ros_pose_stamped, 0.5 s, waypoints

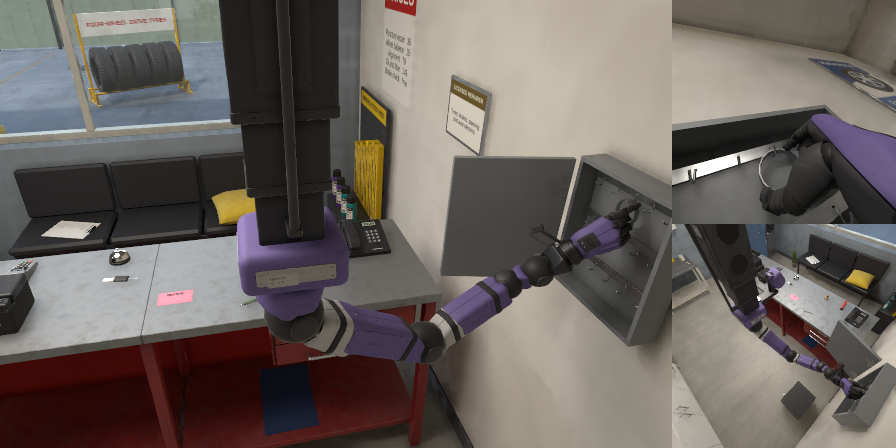R 112 -787 604, 32 -91 26, -70 -4 71, 32, tips 17 10 123, 15 82 123, 7 32 70, -7 28 64, -17 31 56. Base. Camera -731 61 1123, 86 -17 -48, -20 -98 -1
pose: {position: {x: 0.1116, y: -0.7868, z: 0.6042}, orientation: {x: 0.597, y: -0.125, z: 0.406, w: 0.681}}
gripper: {position: 0.0323}
thumb: {thumb_x: 0.0174, thumb_y: 0.0100, thumb_z: 0.1226}
index: {index_x: 0.0151, index_y: 0.0821, index_z: 0.1230}
middle: {middle_x: 0.0067, middle_y: 0.0324, middle_z: 0.0699}
ring: {ring_x: -0.0075, ring_y: 0.0285, ring_z: 0.0635}
little: {little_x: -0.0171, little_y: 0.0310, little_z: 0.0561}
base: {forward: 0.0000, left: 0.0000, turn_left: 0.000}

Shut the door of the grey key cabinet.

pose: {position: {x: 0.1113, y: -0.7862, z: 0.6015}, orientation: {x: 0.598, y: -0.125, z: 0.406, w: 0.680}}
gripper: {position: 0.0501}
thumb: {thumb_x: 0.0154, thumb_y: -0.0005, thumb_z: 0.1216}
index: {index_x: 0.0157, index_y: 0.0946, index_z: 0.1210}
middle: {middle_x: 0.0068, middle_y: 0.0344, middle_z: 0.0792}
ring: {ring_x: -0.0080, ring_y: 0.0294, ring_z: 0.0734}
little: {little_x: -0.0173, little_y: 0.0310, little_z: 0.0655}
